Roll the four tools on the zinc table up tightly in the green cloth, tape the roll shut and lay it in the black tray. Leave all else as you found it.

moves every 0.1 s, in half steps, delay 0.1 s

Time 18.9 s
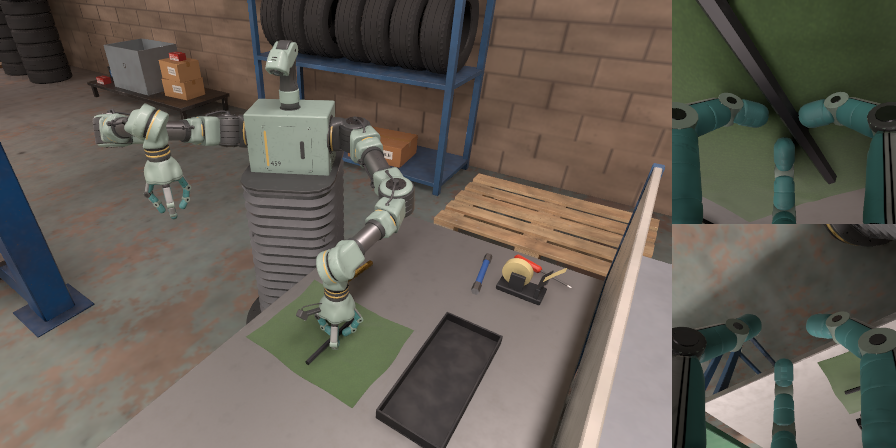C533 R390647498500600500599500486043t500470647i526515646m474515647e341608545 L500713444500600500421500561028t500522633i519489633m481489632e540641501

L500438502
L502438504
L502456504
hold
L500492502
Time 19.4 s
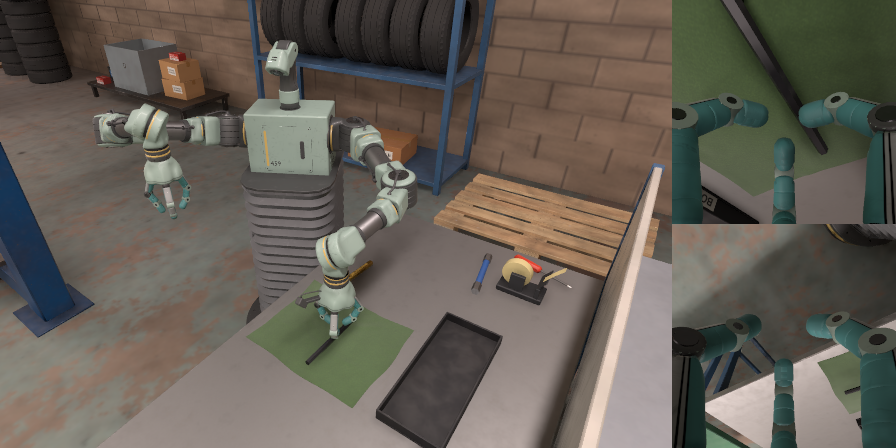C533 R390647499500600500599500486043t500470647i526515646m474515647e341608545 L500703444500600500421500561028t500522633i519489633m481489632e542635500

L500496502
hold
Lt500501500
Lt500507506i506497506m494496506
Lt500521513i522488515m478487515
Lt500543515i537479515m463479515
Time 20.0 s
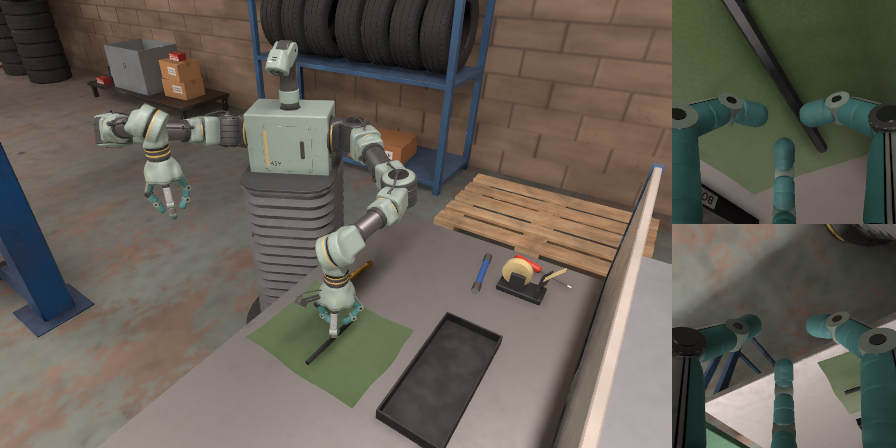C533 R390647498500600500599500486043t500470647i526515646m474515647e341608545 L500703444500600500421500561031t500524634i520488634m479488634e542635500

Lt500547508i543475507m458476507
Lt500533501m472484501
Lt500519497i516490497m484490497
Lt500508498
hold
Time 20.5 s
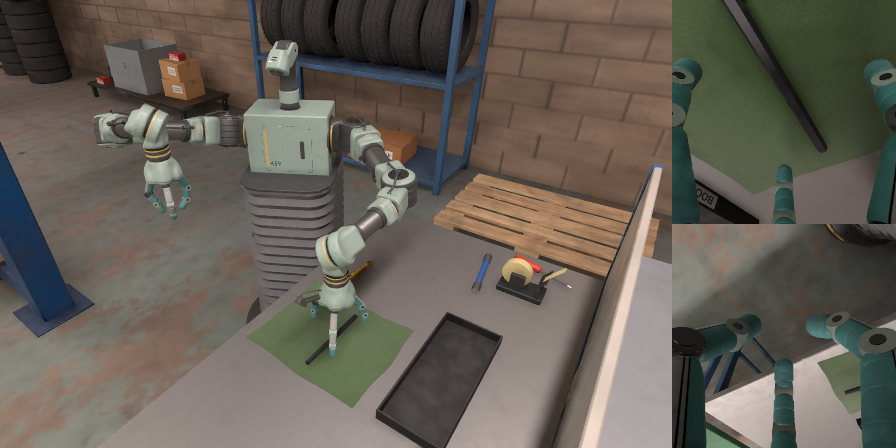C533 R390647498500600500599500486043t500470647i526515647m474515647e341608545 L500703444500600500421500561141t500578648i569460648m432461648e542635500

Li501500499
L502494504t500495500i497502499m503502500
L514480512t500487500i490506500m511506500
L536462521i490506500m510506500
L577454543500496500500t500491500i491506500m509506500
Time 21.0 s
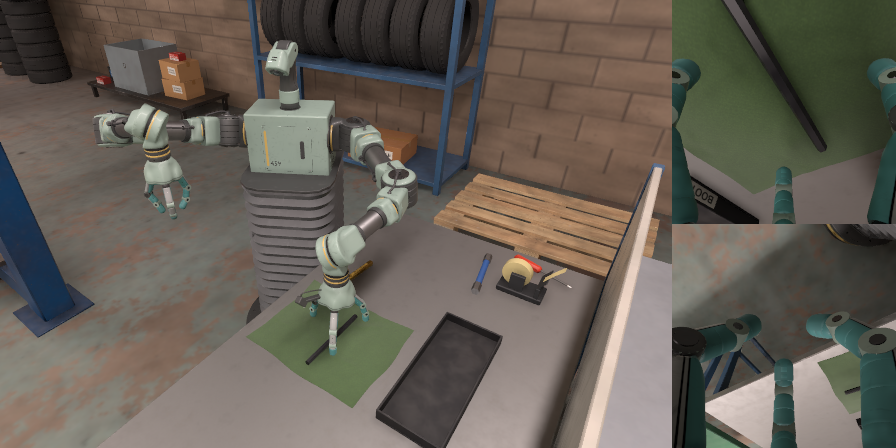C533 R390647498500600500599500486043t500470647i526515647m474515647e341608545 L500702444500600500421500561135t500575647i566462647m435462647e542634501

L615456562t500494500i491505500m509506500
L641470580500494500500t500495500i491505500m510506500
L653480585500494500500t500495500i491505500m510505500
L656490587500492500500t500493500i491505500m510505500
L656494587t500492500i490506500m510506500
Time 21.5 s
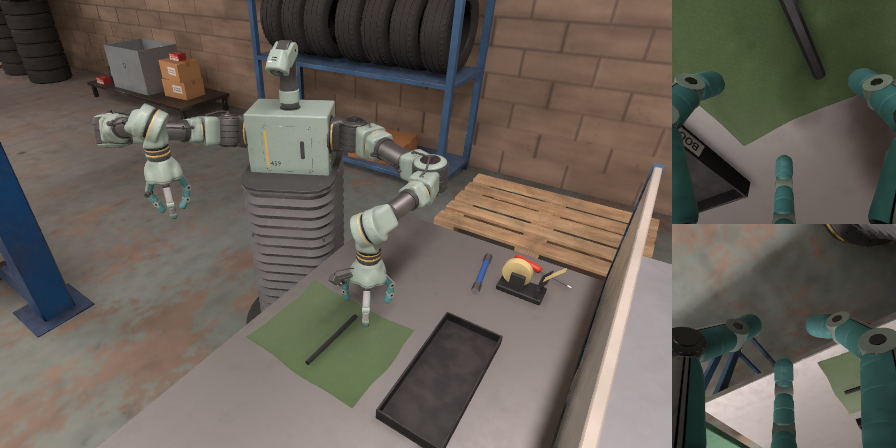C533 R390647499500600500599500486043t500470647i526515646m474515647e341608546 L522695456500600499419500559104t500563647i551471647m450471647e566629512

L653496585502494500500t500492500i490506500m510506500
L653498585502494500500t500492500i490506500m510506500
L653498585502492500500t500492500i490506500m510506500
L654498587500492500500t500492500i489506500m511506500
L654496587500494500500t500489500i490506500m505503500
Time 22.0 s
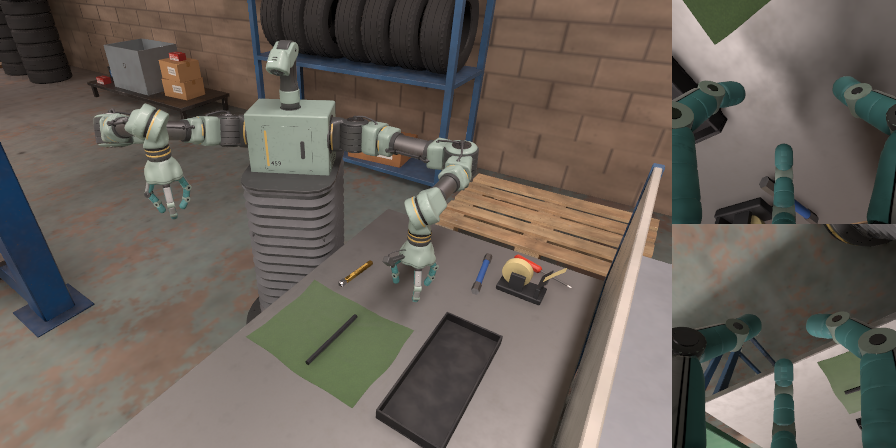C533 R390647498500600500599500486043t500470647i526515647m474515647e341609545 L555695474500600500417500555072t500551647i536479647m465480647e590629535

L654498587500494500500t500488500i495503500m505503500
L653498585502494500500t500488500i497502500
L651500585502492498500t500497499i495503499m505503499
L649502585t500493497i489506496m511507496
L643508584500494498500t500497499i498501499m503502499
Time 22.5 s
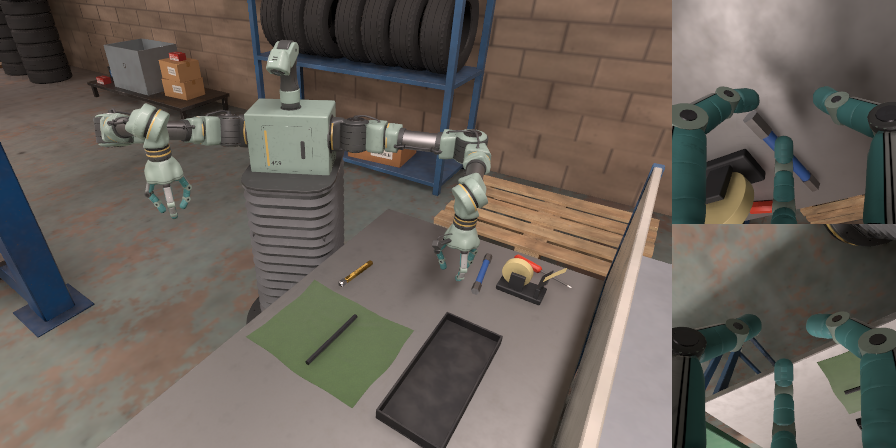C533 R390647499500600500599500486043t500470647i526515647m474515647e341609545 L588695491499600500414499551048t500535647i527485647m473485647e603631560

L625510572500494500500t500491499i494504498m507504498
L599510556t500500501i506497502m494497502
L559504535t500500501
L526500518t500502501
hold
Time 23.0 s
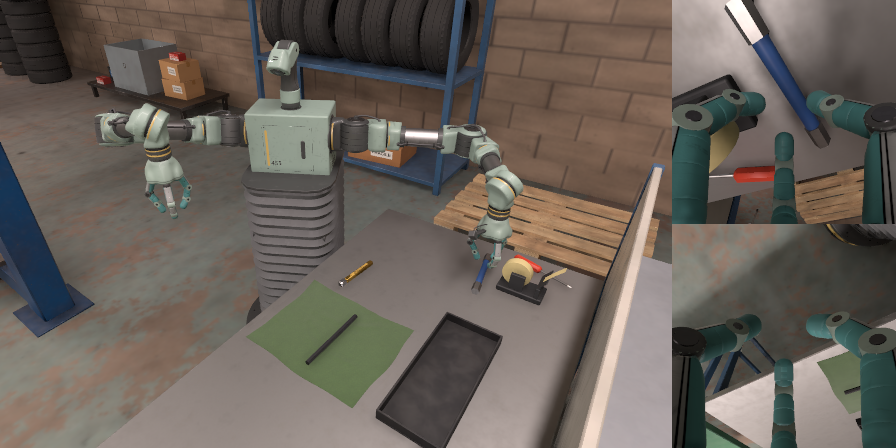C533 R390647499500600500599500486043t500470647i526515646m474515647e341609545 L613697505499600500412499548041t500530646i524486646m476487646e607632575

Lm499499500
hold
hold
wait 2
L496496500
hold
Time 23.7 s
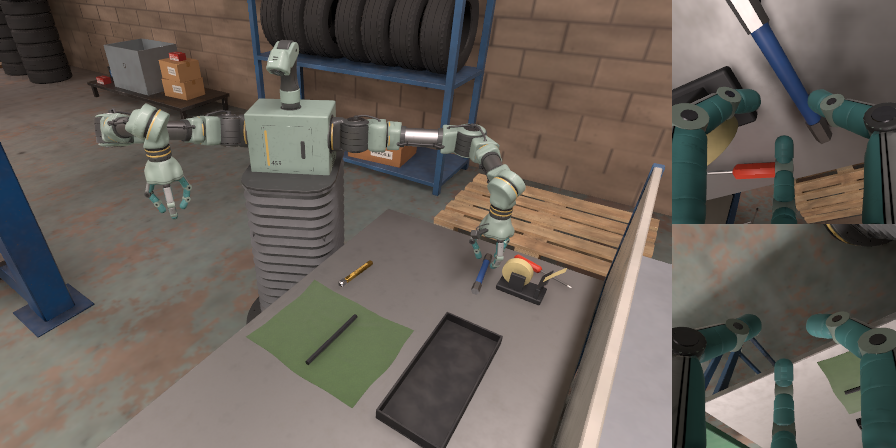C533 R390647498500600500599500486043t500470647i526515646m474515647e341609545 L614697505500600500412500548045t500531646i527485647m473485647e607632576

hold
hold
hold
L496518504
L494540506500498500500
L492554508
